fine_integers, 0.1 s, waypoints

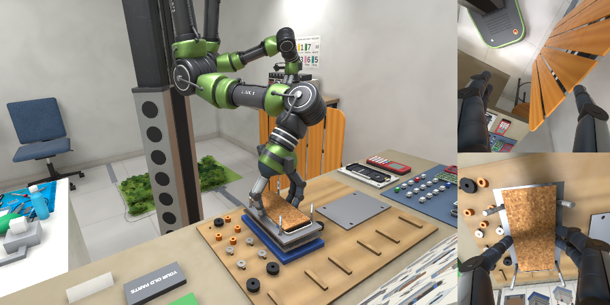R 347 -440 79, 0 0 -100, 78 63 0, 67, tips 0 -42 146, 12 42 147, -12 42 146. L 372 261 210, 1 0 -100, 38 92 0, 126, tips 0 75 145, 12 -74 147, -12 -74 147. Base. Camera 377 -976 429, -23 90 -37, 97 22 -7
34696,-44027,7914,-13523,-28340,-17,6694,0,-4247,14571,1152,4151,14658,-1151,4161,14649,37176,26052,20964,6112,30765,31,12610,0,7518,14543,1151,-7408,14654,-1152,-7407,14654,0,0,0

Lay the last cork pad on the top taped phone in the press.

35134,-44560,8003,-13525,-28340,-17,5194,0,-3853,14557,1152,3826,14658,-1151,3924,14650,37137,26101,20967,6112,30766,38,12610,0,7519,14542,1152,-7410,14652,-1152,-7410,14652,-12,24,12
